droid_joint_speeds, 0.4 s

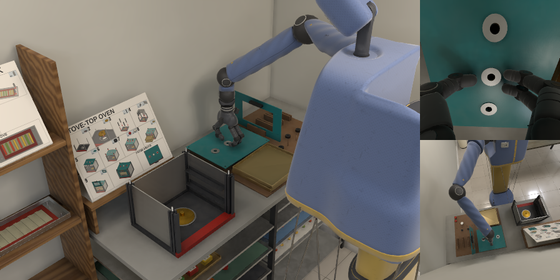R joints 86 32 -127 69 -52 10 -49, 879 -363 41, -1 0 -100, -100 0 1, 48, tips 0 -36 159, 15 34 160, -15 35 160. Torso joints 909. Base. Camera -582 1253 1440, 59 -60 -54, -72 -69 -2

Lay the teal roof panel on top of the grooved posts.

[-0.06, 0.01, 0.10, -0.04, -0.05, -0.05, -0.06, 0.68, 0.000, 0.000, 0.000, 0.000, 0.000, 0.000, 0.000, 0.000, 0.000, -0.003, 0.000, 0.000, 0.000]
